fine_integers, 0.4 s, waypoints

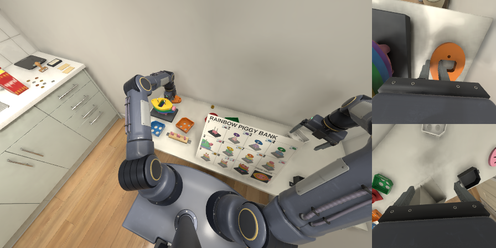R 473 -399 221, 0 0 -100, -50 -87 0, 103. L 623 383 14, -1 0 -100, 100 6 -1, 20. Base. Camera 38 26 749, 49 20 -85, 37 -93 0
47316,-39937,22064,-30338,8079,-54,10287,62330,38322,1433,-21453,-22859,87,1975,0,0,0

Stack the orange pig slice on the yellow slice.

47335,-39925,22063,-30339,8079,-50,10287,62235,38376,5124,-21462,-22868,65,0,7,-3,-1
